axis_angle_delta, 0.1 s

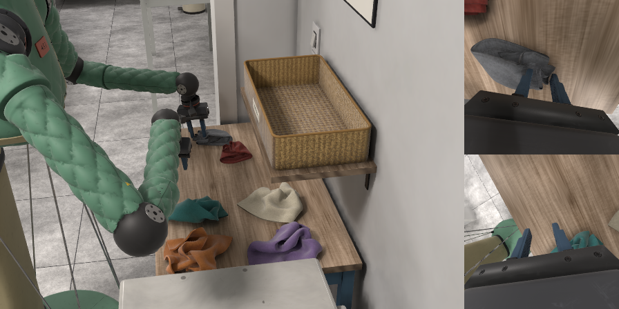R 481 10 901, 9 37 -93, 97 -25 -1, 43. L 569 371 807, 13 -3 -99, -96 23 -14, 36. Base. Camera 495 -1550 1871, 9 85 -52, 99 -12 -3

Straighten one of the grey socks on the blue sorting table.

right position: 0.0 0.0 0.0
left position: 0.2 0.0 -0.1; rotation: -0.13 -0.99 0.01 0.6; gripper: 2.8
